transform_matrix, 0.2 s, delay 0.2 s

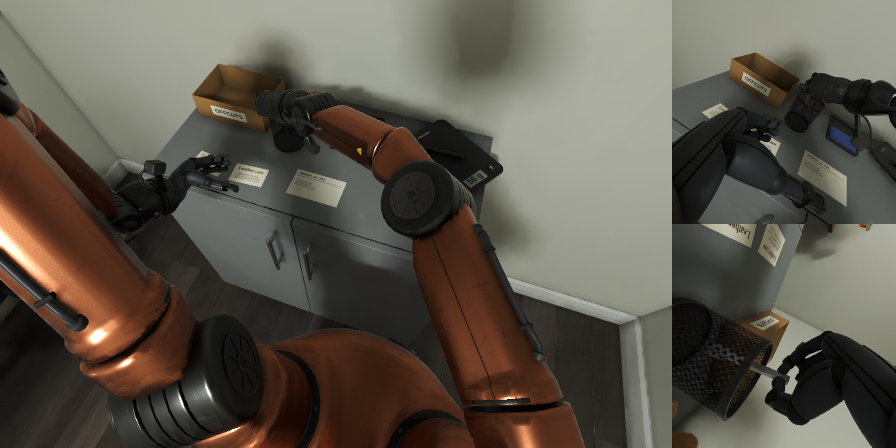R 604 368 119, 82 26 -50, -31 95 -2, 0, tips 15 30 90, 16 46 92, 5 37 53, -8 36 46. L 364 353 148, 55 -75 -36, -73 -65 24, 81, tips 13 10 103, 18 -89 104, 3 -89 105, -11 -90 102. Camera 44 23 659, 48 17 -86, 33 -94 0
right matrix: -0.475 -0.312 0.823 0.604 -0.170 0.950 0.262 0.368 -0.864 -0.016 -0.504 0.119; gripper: 0.000; thumb: 0.015 0.030 0.090; index: 0.016 0.046 0.092; middle: 0.005 0.037 0.053; ring: -0.008 0.036 0.046
left matrix: 0.409 -0.727 0.552 0.364 -0.131 -0.645 -0.753 0.353 0.903 0.236 -0.359 0.148; gripper: 0.081; thumb: 0.013 0.010 0.103; index: 0.018 -0.089 0.104; middle: 0.003 -0.089 0.105; ring: -0.011 -0.090 0.102

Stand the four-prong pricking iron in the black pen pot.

right matrix: -0.475 -0.312 0.823 0.604 -0.170 0.950 0.262 0.368 -0.863 -0.016 -0.504 0.100; thumb: 0.017 0.043 0.083; index: 0.019 0.034 0.083; middle: 0.005 0.037 0.054; ring: -0.008 0.035 0.047
left matrix: 0.409 -0.727 0.551 0.364 -0.132 -0.645 -0.753 0.353 0.903 0.235 -0.360 0.130
